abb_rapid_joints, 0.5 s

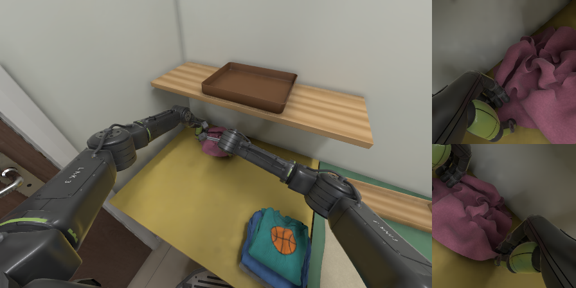R joints 61 6 -75 73 18 -79 76, 598 11 36, 10 -2 -99, 98 -17 10, 0, tips 15 38 126, 22 52 126, 4 51 127, -13 47 121, -28 49 109. L joints 75 18 -90 37 88 -39 -5, 701 166 15, -1 0 -100, -92 39 1, 28, tips 15 -26 125, 21 -69 125, 4 -69 125, -13 -69 122, -27 -71 110. Torso joints 353. Base. Head 8 45. Camera 104 12 583, 70 9 -71, 14 -99 0
T_ROB_R: MoveAbsJ [61.1,6.1,-74.7,72.9,17.8,-79.4,75.7], vmax, fine, tool0;
T_ROB_R: g_MoveTo 0.0;
T_ROB_R: Set_thumb [15.4,37.8,126.3];
T_ROB_R: Set_index [21.7,51.8,126.0];
T_ROB_R: Set_middle [4.0,51.2,126.8];
T_ROB_R: Set_ring [-12.5,46.7,121.5];
T_ROB_R: Set_little [-27.7,48.7,109.4];
T_ROB_L: MoveAbsJ [74.7,17.9,-90.5,37.0,88.5,-38.7,-5.2], vmax, fine, tool0;
T_ROB_L: g_MoveTo 27.8;
T_ROB_L: Set_thumb [15.1,-25.8,124.6];
T_ROB_L: Set_index [21.4,-68.8,125.2];
T_ROB_L: Set_middle [3.7,-68.5,125.1];
T_ROB_L: Set_ring [-12.7,-69.0,121.8];
T_ROB_L: Set_little [-27.4,-71.4,109.6];
Set_torso [352.7];
Set_base [0.0,0.0,0.0];
Set_head [7.8,45.2];

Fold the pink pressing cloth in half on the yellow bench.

T_ROB_R: Set_thumb [16.3,60.4,118.4];
T_ROB_R: Set_index [20.5,42.6,122.1];
T_ROB_R: Set_middle [4.6,44.9,123.7];
T_ROB_R: Set_ring [-12.5,47.5,121.5];
T_ROB_R: Set_little [-27.6,49.4,109.4];
T_ROB_L: MoveAbsJ [74.3,18.0,-90.5,37.2,88.4,-38.4,-5.1], vmax, fine, tool0;
T_ROB_L: g_MoveTo 13.6;
T_ROB_L: Set_thumb [15.2,-33.2,124.2];
T_ROB_L: Set_index [21.0,-61.3,125.1];
T_ROB_L: Set_middle [3.7,-60.2,125.0];
T_ROB_L: Set_ring [-12.6,-58.9,121.8];
T_ROB_L: Set_little [-27.5,-61.3,109.7];
Set_base [-0.1,-0.1,0.0];
Set_head [7.8,45.3];
